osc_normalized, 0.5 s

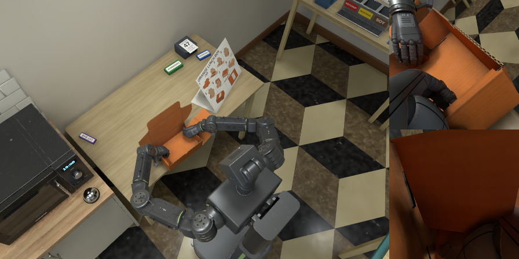R 581 -166 803, 69 -2 -72, 3 100 0, 0, tips 19 34 101, 18 43 105, 4 39 104, -11 39 102, -24 40 91. L 547 50 824, 1 10 -100, 7 99 10, 26, tips 12 -21 104, 17 -60 105, 4 -60 104, -11 -64 102, -23 -60 92. Base. Camera -106 399 2437, 36 -33 -87, -70 -71 -2

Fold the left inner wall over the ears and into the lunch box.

[0.000, 0.000, 0.000, 0.000, 0.000, 0.000, 1.00, 0.000, 0.000, 0.000, 0.000, 0.000, 0.000, 0.000, 0.000, 0.000, 0.000, 0.000, 0.000, 0.000, 0.000, 0.000, -0.002, 0.016, -0.008, -0.110, 0.014, -0.022, 0.87, 0.001, -0.059, -0.018, 0.000, 0.050, -0.007, -0.001, 0.034, -0.003, 0.000, 0.021, -0.003, -0.001, 0.025, 0.000, 0.000, 0.000, 0.000]
